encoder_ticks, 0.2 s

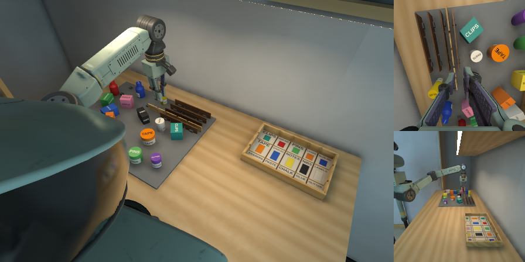R joints -60 106 80 73 76 104 91, 771 213 140, 0 -1 -100, -95 30 0, 18. Torso joints 569. Base. Camera 143 -173 677, 65 25 -71, 35 -94 0
1367,3256,2961,2881,2916,3228,3086,18,569,0,0,2048

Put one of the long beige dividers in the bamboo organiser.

1400,3251,2988,2785,2943,3222,3105,18,569,0,0,2048
